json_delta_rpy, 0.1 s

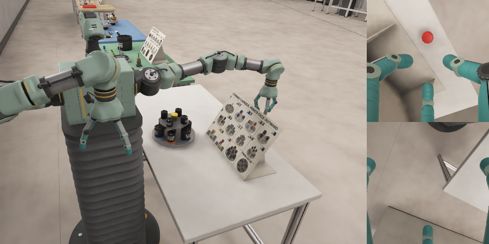R 384 -8 377, 0 0 -100, 0 100 0, 142, tips 0 -82 147, 71 41 147, -71 41 147. L 121 827 207, 0 -1 -100, 4 100 -1, 47, tips 0 32 146, 28 -16 146, -28 -16 146. Base. Camera 1090 -85 866, -78 36 -52, 39 92 5

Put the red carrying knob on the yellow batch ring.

{"left": {"position": {"x": 0.2, "y": 0.0, "z": -22.1}}}
